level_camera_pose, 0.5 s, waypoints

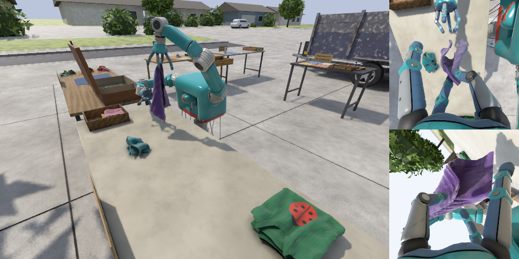R -292 422 1200, 57 -1 -82, 82 0 57, 37, tips 0 -26 123, 92 0 112, 0 25 123, -97 0 108. L -204 198 1124, -12 99 9, 26 -6 96, 0, tips 0 6 124, 76 0 122, 0 -6 127, -75 0 122. Base. Camera 640, 0 49 87, 100 1 0
R427605550557499418582500557037t500500500i500500500m500500500r500500500 L449549531488599509526494596000t500500500i500500500m500500500r500500500 B500500500

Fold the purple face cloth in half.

R427605550557499418582500557038i504500496 Lt500482488m500531479r499500499
